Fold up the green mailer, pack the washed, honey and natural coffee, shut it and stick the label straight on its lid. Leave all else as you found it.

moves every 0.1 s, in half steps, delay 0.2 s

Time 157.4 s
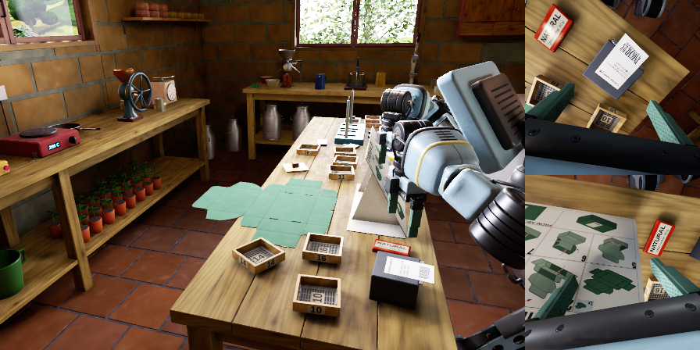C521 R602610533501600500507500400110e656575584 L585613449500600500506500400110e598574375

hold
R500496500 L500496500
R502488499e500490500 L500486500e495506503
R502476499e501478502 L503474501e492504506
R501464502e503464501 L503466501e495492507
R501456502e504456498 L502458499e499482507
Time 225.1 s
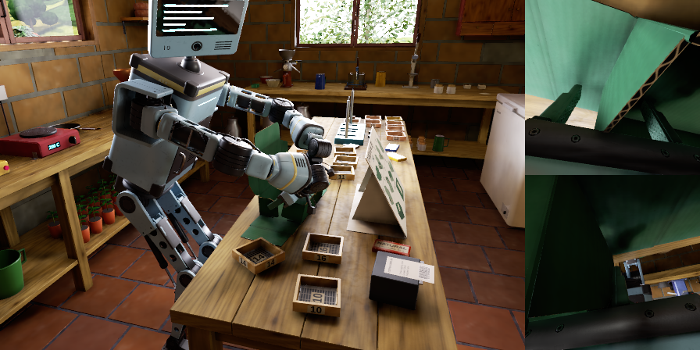C521 R506651552431564533458501409002e479587503 L534660603463591517461501408085e520588659

L500504504502500504460
L500504504502500504460
L502506504502500504460
L502506504502500504472
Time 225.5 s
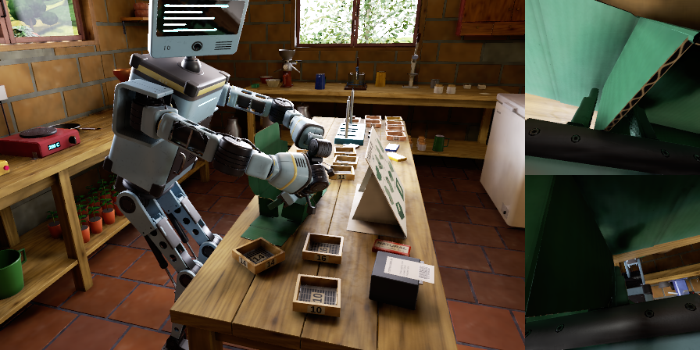C521 R506651552430564533457501410002e479587503 L534660603463591517461501408028e521587659

hold
hold
hold
L497510499
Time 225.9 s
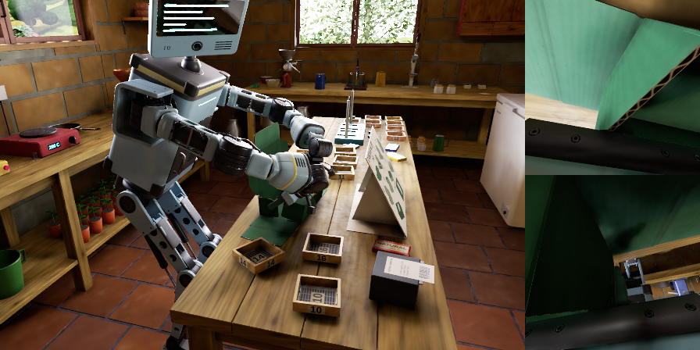C521 R506651552430564533457501410002e479587504 L535659604462591517460500408002e521587660

L497512499503498501500e500498491
hold
R497508499500498500528
hold
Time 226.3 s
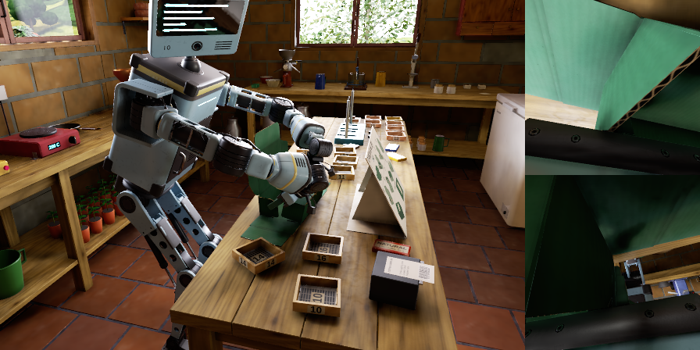C521 R506651552430564533457501410002e479587504 L535659604462591517460500408002e521586660

hold
hold
R497508499500498500500
hold
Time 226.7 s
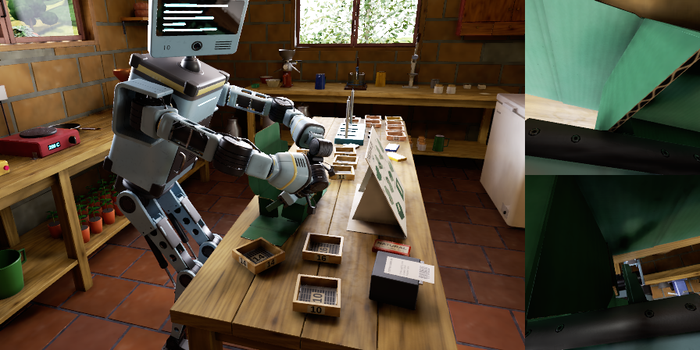C521 R506651552431564533458501409030e479587504 L535659604462591517460500408002e521586660

R499502498
R501484497
R505464491498500501500
R506452475497500493500
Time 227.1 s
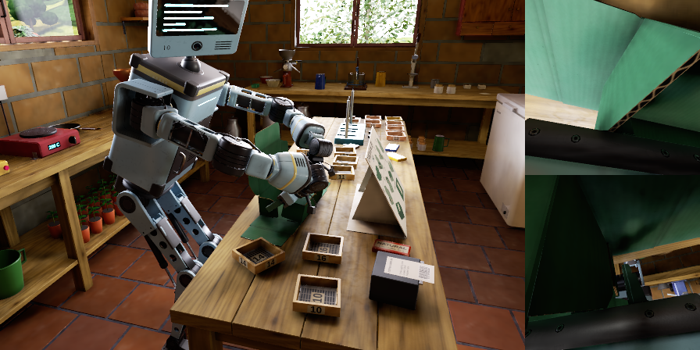C521 R506650552431564533458501409030e479586503 L535660604462591517460500408002e521587660

R503456456493500486500
R498472436490500478500
R495490425484502472500e459454433
R492498419482502468500
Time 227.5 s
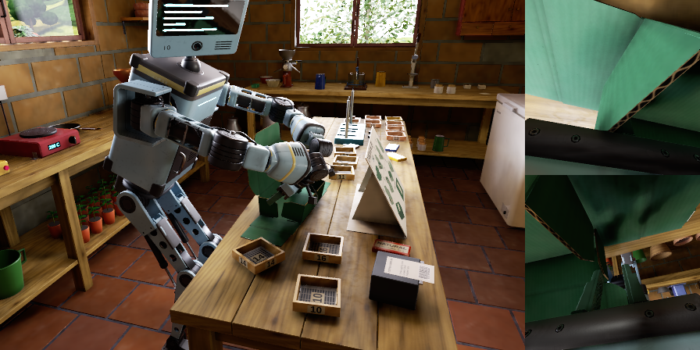C521 R506641544438572530458501409030e475578493 L535660604462591517460500408002e521586660

R490498416483500466470
R482502422484500468500
R471508427482500468500
R455516435482500467500
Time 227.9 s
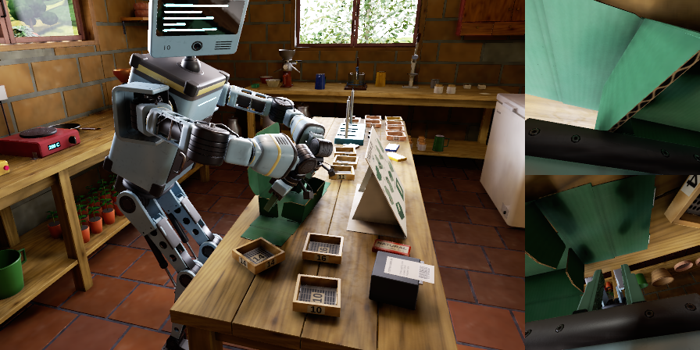C521 R503641527458588520458500409013e462570479 L535660604462591517460500408002e521587660

R440522445483500466500
R440524454484500468500
R445528460485500469500
R460546473487500473500
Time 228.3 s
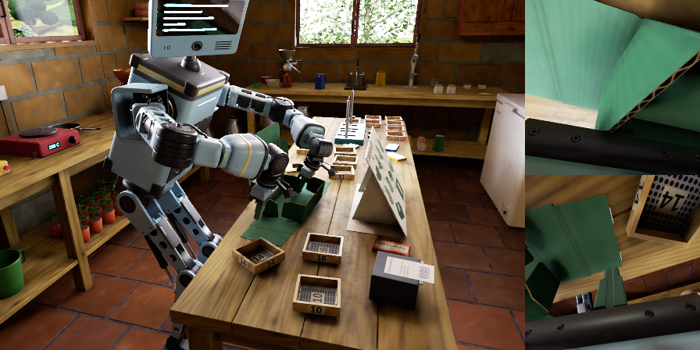C521 R491645515481598508458500409000e442567467 L535659604462591516460500408002e521586660

R472566484490500480500e466516490
R488564493493500486500
R498550496496500491500
R501538497497500495500
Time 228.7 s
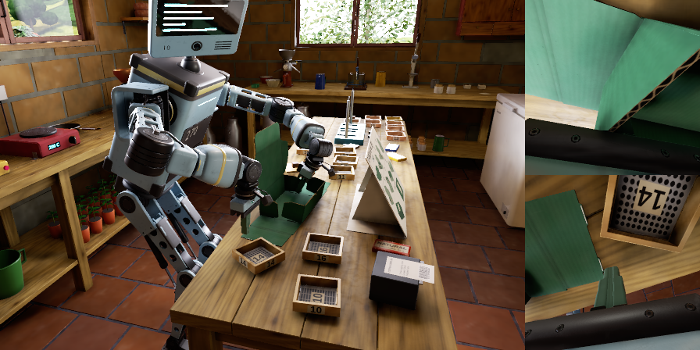C521 R485656511497600501458500409000e433570464 L535660604462591516460500408002e521587660

R502528499
R500516500
hold
hold
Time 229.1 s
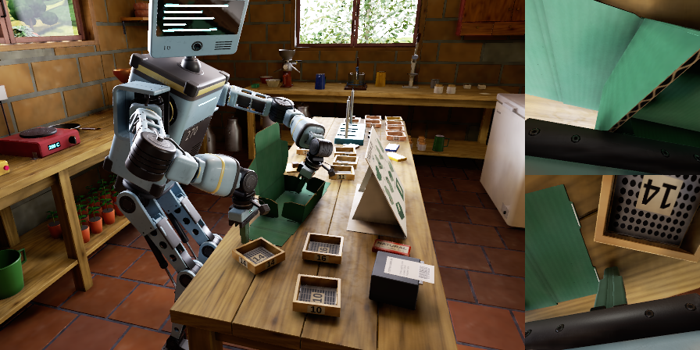C521 R485662511500600500458500409000e434573464 L535660604462591516460500408002e521587660

R504500509500508500500
R507500519500516500500
R510500522500514500500
R508500516502506504500
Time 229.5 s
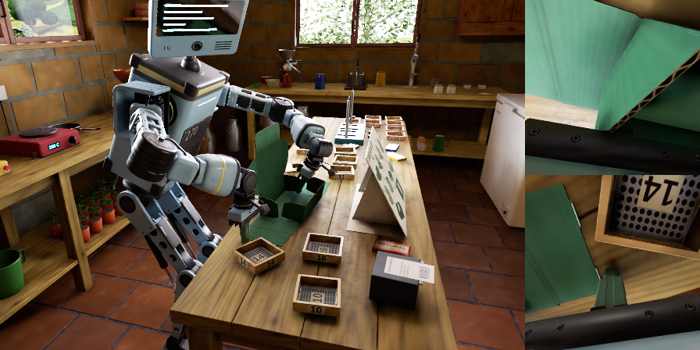C521 R485662513500600500453500412000e435573465 L535660604462591517460500408002e521587660

R508494512507500514500
R508488512515498526500
R508482512518500532500 L497512499
R509478514519498531500e533492513
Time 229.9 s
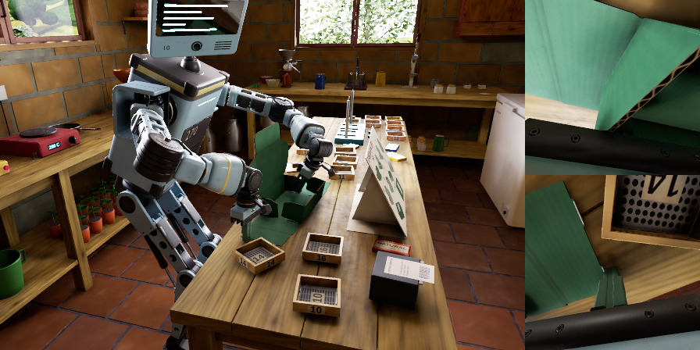C521 R486661514489599503451497413000e439573466 L535659604462591517460500408002e521586660

R513470518519490517500
R515462522520482499500
R516460528522488485500
R518462533523500480500
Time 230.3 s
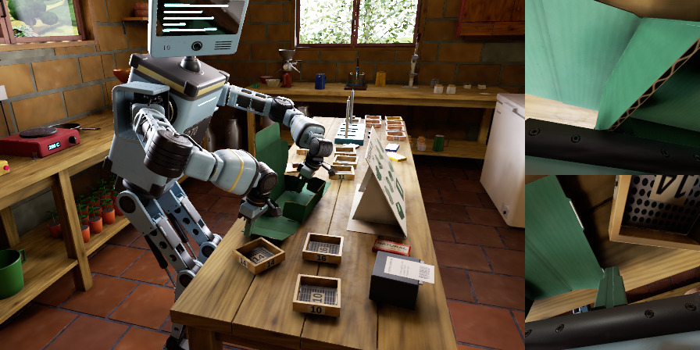C521 R487655515475596513457501410000e443572467 L535659604462591517460500408002e521586660

R520468537526504472500
R522474541526506463500
R524484544526508458500
R525490539529508459500
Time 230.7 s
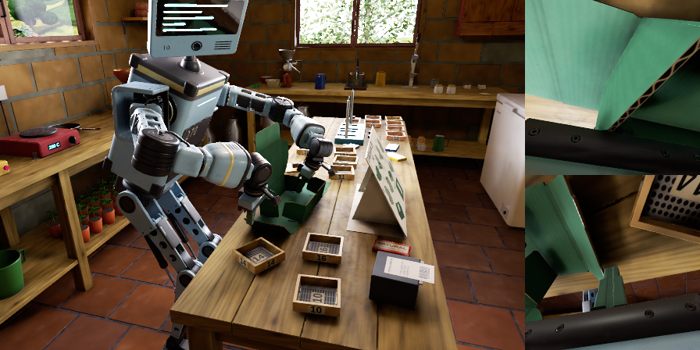C521 R490648522494596529459524412000e434570464 L535659604462591517460500408002e521586660

R534512524529508464500
R544536508528508471500
R548552494522506481500
R545552487513502489500
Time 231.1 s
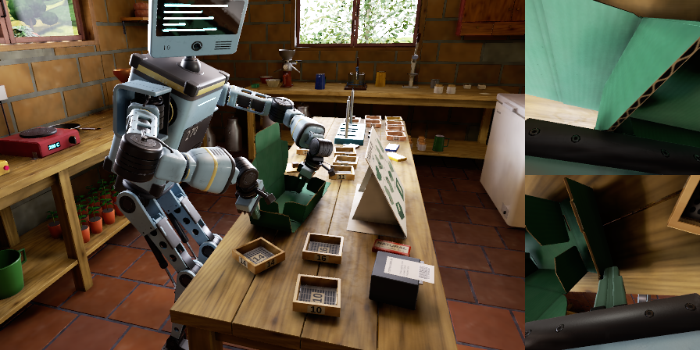C521 R496650528520586547463551422000e426574462 L535659604462591516460500408002e521586660

R537544489e529518510
R529532495
R517510503
R509492509
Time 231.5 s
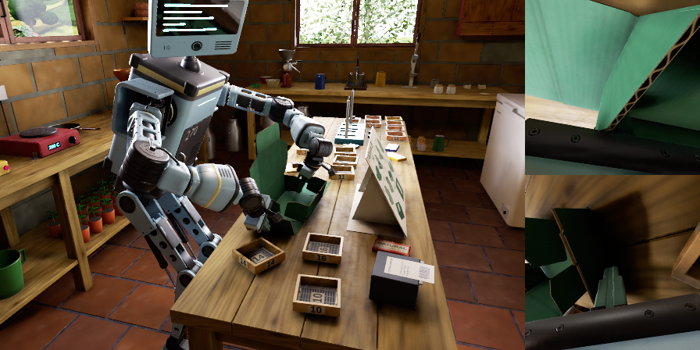C521 R504659525524582552465557426000e430578464 L535659604463591516461500408002e521586660

R508472512
R510460515
R512452521503498505500
R515450526506494508500
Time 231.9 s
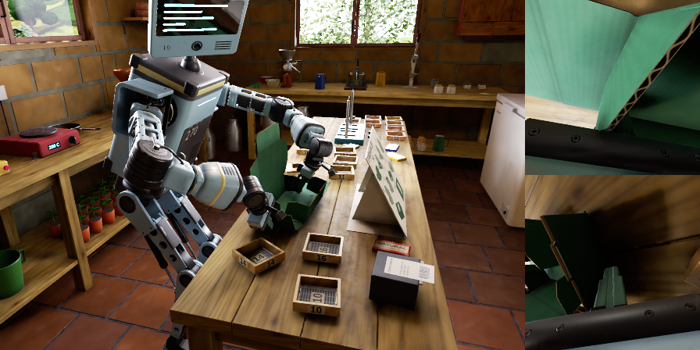C521 R505654528524582552465557426000e431577464 L535659604462591516461500408002e521586660

R518454533507492510500
R520460537509492509515
R519472535512494505500
R518482532512494503532
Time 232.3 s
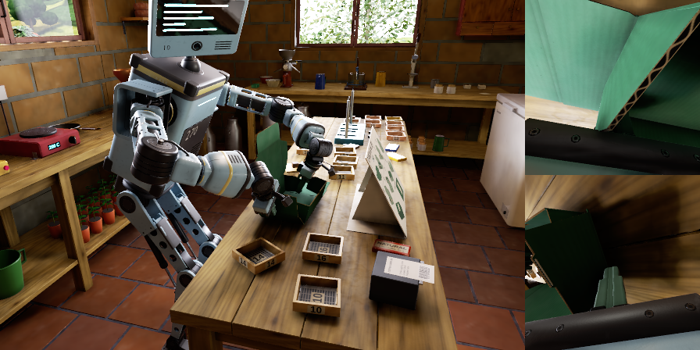C521 R508645534516581557465558426003e437575465 L535659604462591516461500408002e521586660

R515492531513496498500
R517496530512498497526
R516500532509500496500
R517498536504500498519e525500510
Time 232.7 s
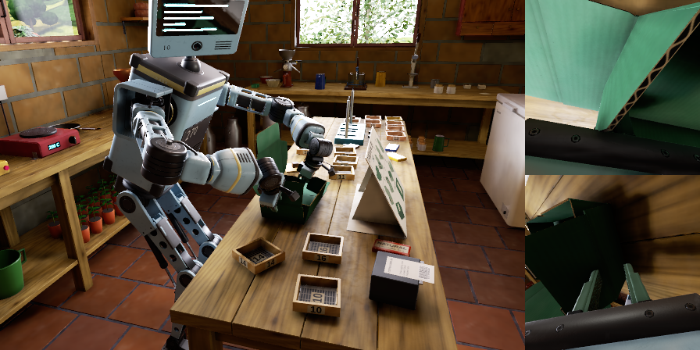C521 R512642541514576564467564431049e441577467 L535659604462591516461500408002e521586660

R518502538493500503500e542488517
R521508539482500509497e560480528
R522510541477500511500
R517514540473500513497
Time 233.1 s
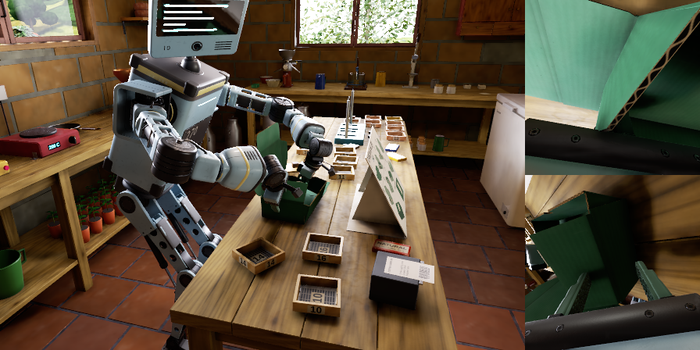C521 R515642548513578561466561428065e449576471 L535659604463591516461500408002e521586660

R507516528472500516500
R498516514472498520497
R496516506476496523500
R496520506478494528492
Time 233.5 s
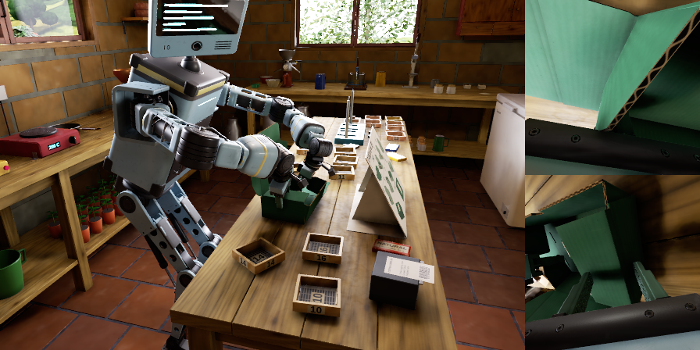C521 R517645554503590543461541418060e462571479 L535659604463591516461500408002e521586660

R496528502479494530500
R497534504480494532487
R491546500480496536500
R487554500481498538480
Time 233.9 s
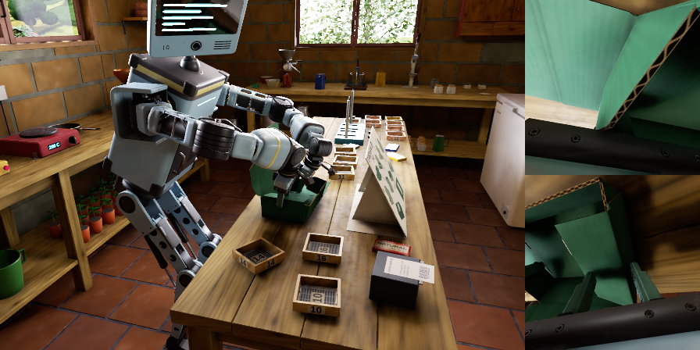C521 R517645553484594529459520411049e472569488 L535659604463592516461500408002e521586660

R479560494481500538500
R471566492482500540477
R464572491483502542500
R504504498500500500500 L504504498500500500500
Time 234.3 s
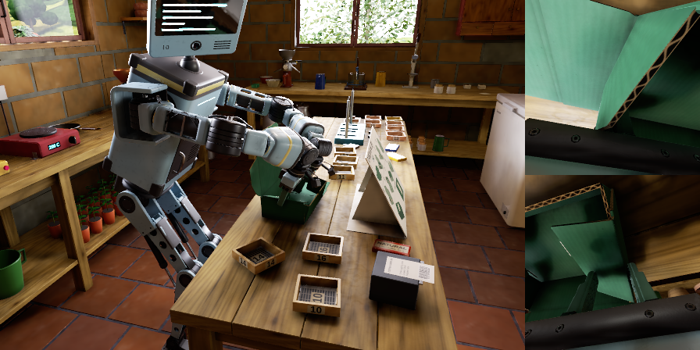C521 R517646552464591522458506409045e478571497 L535659604463592516461500408002e521586660

R504502500501500488510
R505514502495504498503 L504502498
hold
R496518502
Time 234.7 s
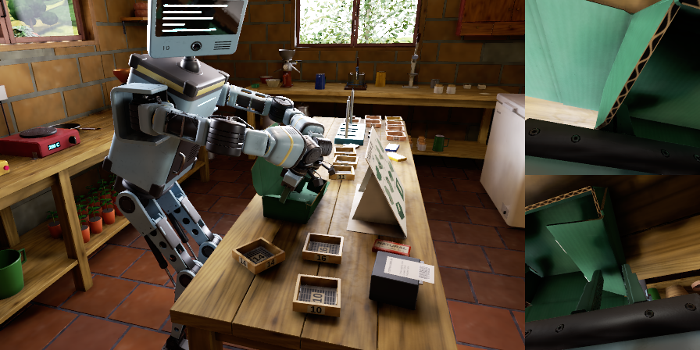C521 R518644552466591524459509409044e477570495 L535659604464592516460500409002e521586660

hold
R496514495496500502500
hold
hold
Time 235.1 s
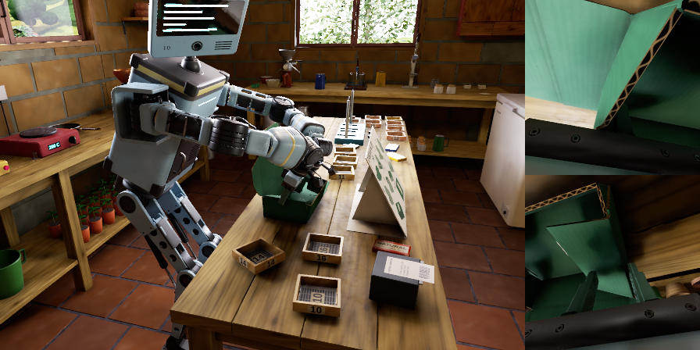C521 R518644553465591523458507409046e478570496 L535659604463592516460500408002e521586660

R500504496496496500510 L496512497503498505500
R507494492492492497500 L495518498505496506500
R536486483490494489500 L493518499
R567484472488498479500
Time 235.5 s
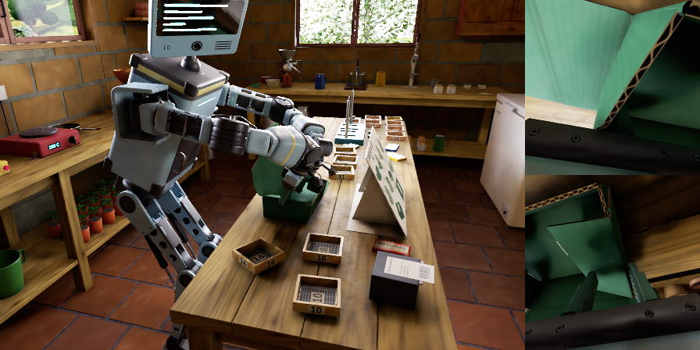C521 R518644552466592519461505408056e479569497 L535659604463591516461500408002e521586659

R583488464484500477500
R585492465484502477500 L495518503
R586498467483502475500
R583506473481500476500
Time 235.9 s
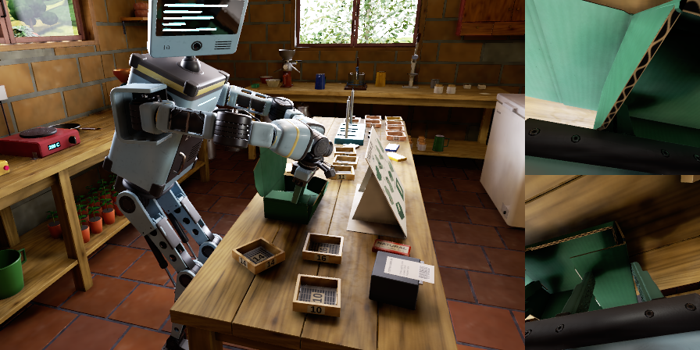C521 R534640545480598510462501408056e481565501 L535659603462591516462500407002e521587659

R573520500484500481500
R560532528491500486460
R545538547496500491460
R532536551497500493460
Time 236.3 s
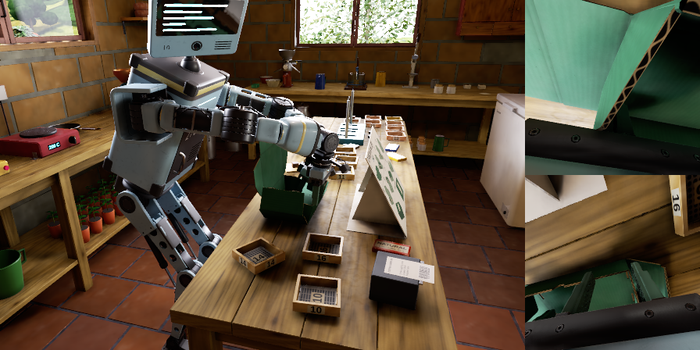C521 R549643545495600499462497408055e486567511 L535659603462591516462500407002e521587659

R524530544497500495460
R517522530
R510514515
hold
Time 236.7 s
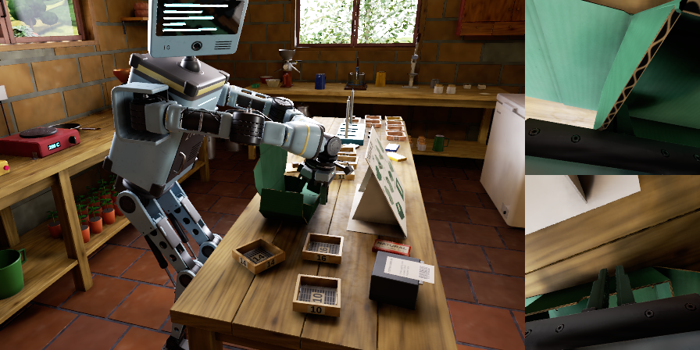C521 R555649554498600498462497408000e490572522 L535659603462591516462500407002e521587659

hold
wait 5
R504504498
hold
hold
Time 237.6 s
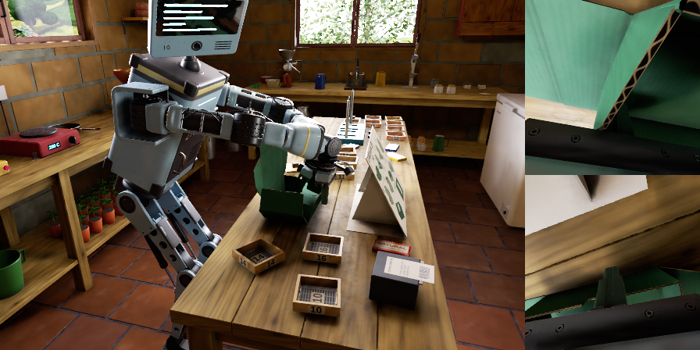C521 R555650555499600498462497408000e490573523 L535659603462591516462500408002e521587659

hold
R504502509505498497500 L495518504504500505508
R505500520513498494500
R509500531521498492500
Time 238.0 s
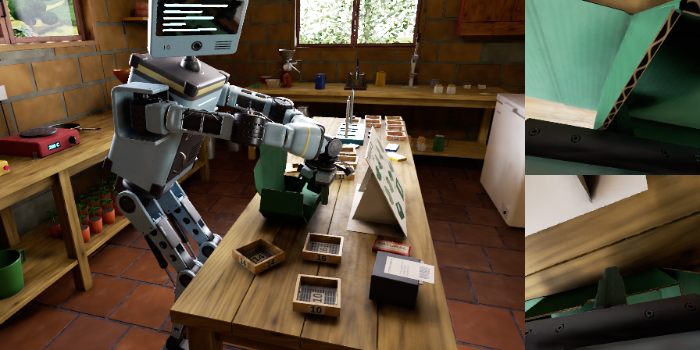C521 R555650556499600499462499407000e490573523 L535659603462591516462500407002e521587659

R510500539524498490500
R511500541528498489500
R508498540528496489500
R502496537522496491500e494504483 L495518503503500501500
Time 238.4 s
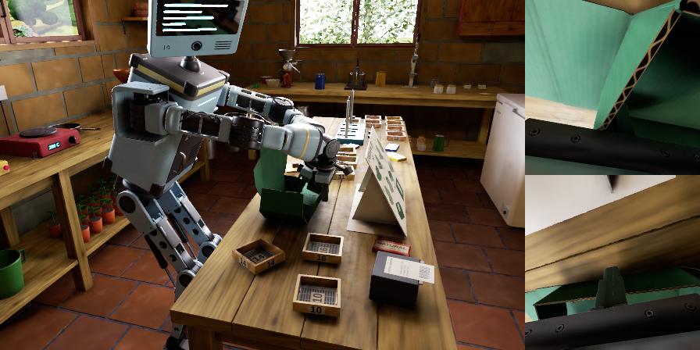C521 R557649563506598516464517408000e488575519 L535659603462591516462500407002e521587659

R497498535517498494500 L495518503501500497500
R492500524
R485502514504500500500
R481502511
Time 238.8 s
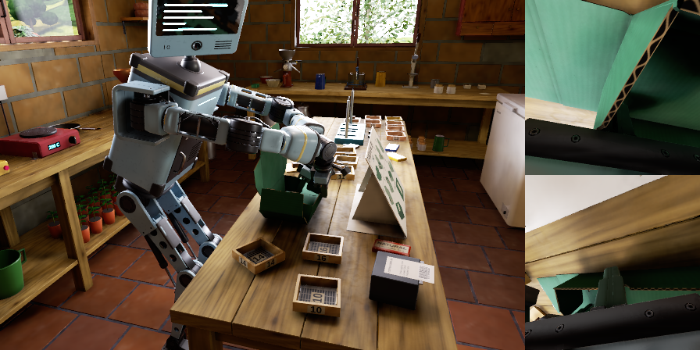C521 R557649570511595528467530411000e487575515 L535660603465593515462501407003e521586661

R480504510 L495514503502500504508
R484504508
R488504508 L497514504504500503500
R492502506 L499514503506500508500
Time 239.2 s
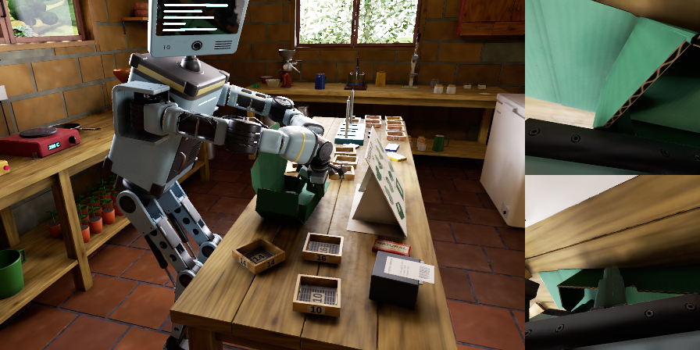C521 R554649571511595529467531411000e486575513 L535660603465592515462500408003e521586661

L499514503507498514500
L499514503507498514500
L499514503507500514500
hold
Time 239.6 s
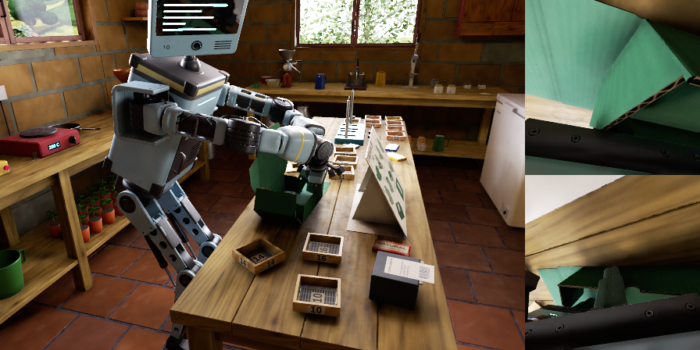C521 R553649571511595529467531411000e486574513 L535660604460590517462500408003e520587658

hold
hold
R497504504500502500500
R494504505500504500500
R491504509501506502500 L498514501
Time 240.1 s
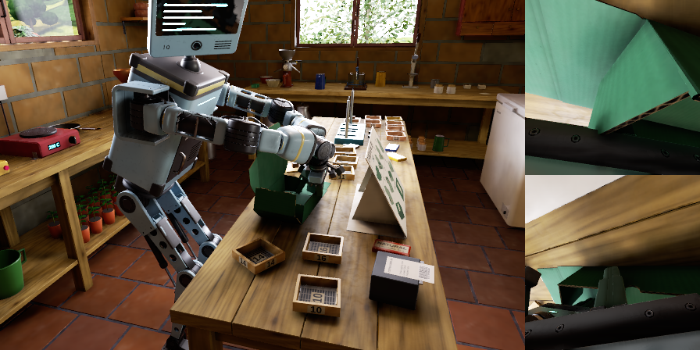C521 R553649571511595529467531411000e486574513 L535660604458589518462500408003e520588657

R488504512503508501500
R489502510503506501500 L498516501
R489504510501504502500 L497518499504500509500
R494504510501502502500
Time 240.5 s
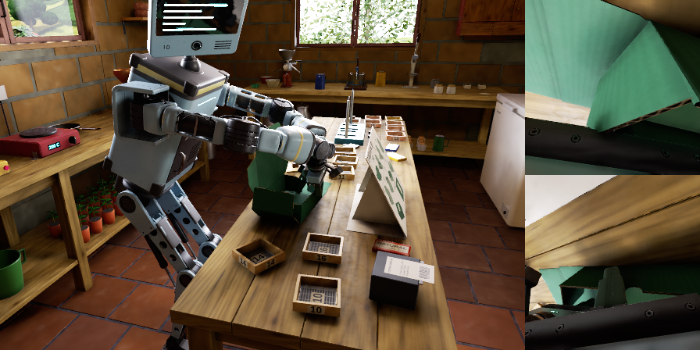C521 R552649572514595529462532413000e486574511 L535660604458589518462501408003e520588657

R500504504
R512504488
R520502464503500501500
R516500432504500498500
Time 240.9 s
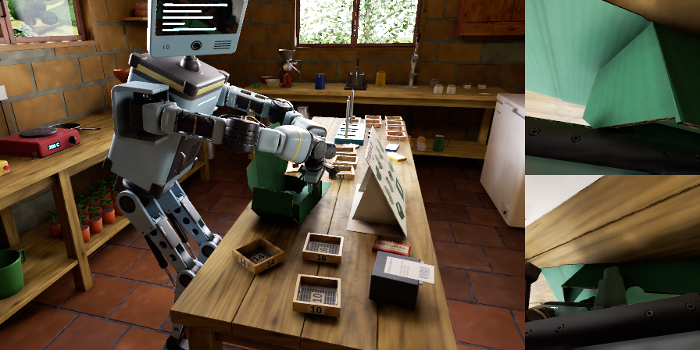C521 R551649573514595529461532414000e486574511 L535660604457588519461501408003e520588655

R502502412505500497500
R483504406509500496500
R471504408512500497500
R464504408512500497500
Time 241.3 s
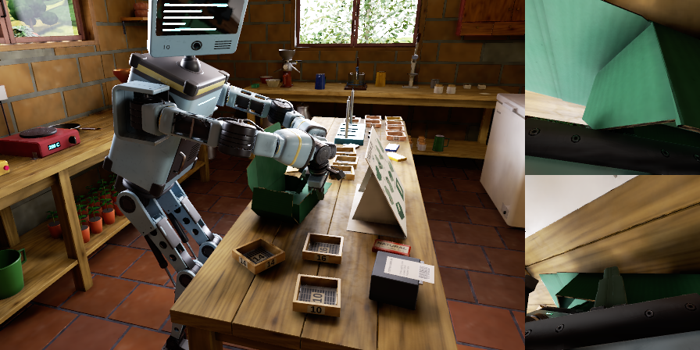C521 R552648558515593533462536415000e479575499 L535660604457588519461501408003e520588655

R463504409511500495500
R463506409509500496500
R463506409509500496500e435502440
R463504409510500497500
